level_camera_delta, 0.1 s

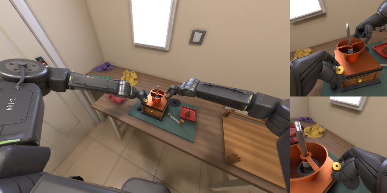R 146 449 456, -43 90 3, 11 2 99, 14, tips 12 21 104, 13 58 106, 5 38 53, -8 35 47, -19 35 43. L 3 446 408, 41 91 -12, -25 -2 -97, 14, tips 12 -21 104, 13 -59 106, 5 -38 52, -8 -34 47, -18 -35 43. Base. Camera 574, 0 70 71, 100 0 0

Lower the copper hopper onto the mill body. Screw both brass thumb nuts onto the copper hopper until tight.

R500498503501453500505t500495500i500503499m500500502r500499501l500500500 L499498503502451499506t500505500i500497500m500500502r500500501l500500501 B500500500
